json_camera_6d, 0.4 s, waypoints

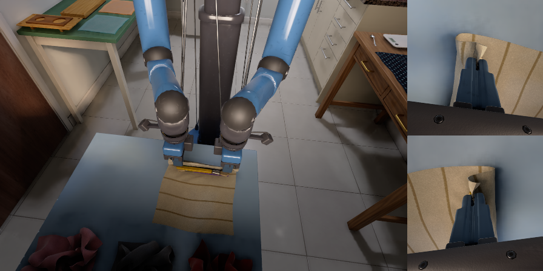R -77 78 667, -2 64 77, 12 -76 64, 2. L 72 95 657, -3 65 76, -12 76 -64, 2. Base. Camera 727, 3 -65 -76
{"right": {"position": [-0.077, 0.078, 0.667], "rotation": [-0.993, -0.106, 0.059, 0.119, -0.760, 0.639], "gripper": 0.002}, "left": {"position": [0.072, 0.095, 0.657], "rotation": [0.993, 0.107, -0.055, -0.117, 0.756, -0.644], "gripper": 0.002}, "base": [0.000, 0.000, 0.000]}

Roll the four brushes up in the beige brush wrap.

{"right": {"position": [-0.078, 0.087, 0.664], "rotation": [-0.993, -0.107, 0.057, 0.119, -0.759, 0.640], "gripper": 0.024}, "left": {"position": [0.072, 0.105, 0.654], "rotation": [0.993, 0.107, -0.055, -0.117, 0.756, -0.644], "gripper": 0.024}, "base": [0.000, 0.000, 0.000]}
